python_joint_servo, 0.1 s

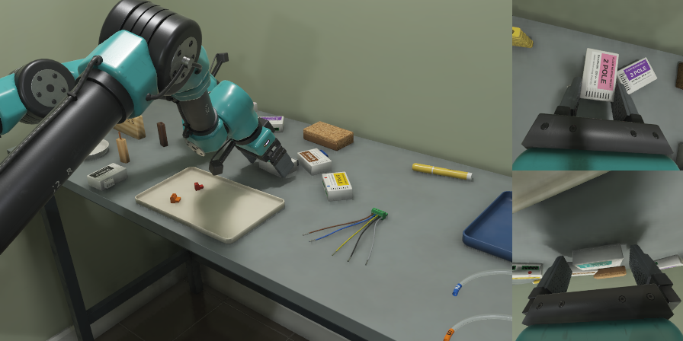R joints -11 65 82 -82 29 91, 841 -77 811, 51 -11 -85, 22 98 0, 94. L joints -6 81 35 -40 24 -155, 993 145 836, 71 -6 -70, -7 -100 1, 49. Camera -93 -788 1405, 69 56 -46, 59 -80 -8
right.servo_j([-0.192, 1.133, 1.428, -1.436, 0.515, 1.597])
right.gripper.move(0.094)
left.servo_j([-0.108, 1.420, 0.610, -0.706, 0.417, -2.699])
left.gripper.move(0.049)

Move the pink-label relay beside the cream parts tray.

right.servo_j([-0.205, 1.106, 1.428, -1.362, 0.522, 1.501])
left.servo_j([-0.102, 1.434, 0.610, -0.730, 0.402, -2.680])
left.gripper.move(0.040)
